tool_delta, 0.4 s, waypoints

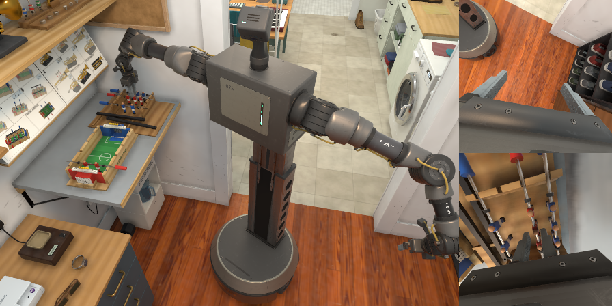R -568 1026 1560, 0 100 0, 23 0 97, 22. L 717 1172 655, 12 90 42, 99 -9 -10, 110. Base. Camera 2074, -1 70 72, 100 2 0

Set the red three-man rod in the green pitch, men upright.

R501501530500500500500 L501500500
